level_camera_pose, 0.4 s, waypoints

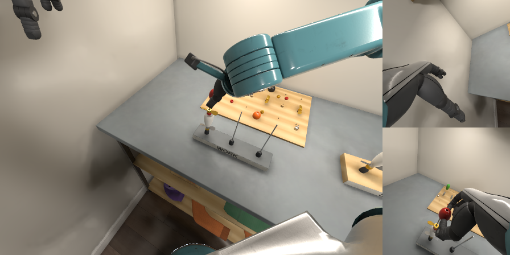R 65 297 352, -31 92 21, 50 -3 86, 15, tips 17 25 106, 18 65 108, 6 44 66. L -224 80 290, -14 99 -1, 27 2 -96, 96, tips 15 12 123, 21 -106 124, 4 -106 125. Base. Head -19 50. Camera 1326, 0 77 64, 100 0 0
R516574338469592521550497586015t500500500i500500500m500500500 L444520323486599499527502404096t500500500i500500500m500500500 B500500500 E500500

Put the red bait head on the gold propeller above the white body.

R514576338468592521550498586013t500501499i501498498 E501500
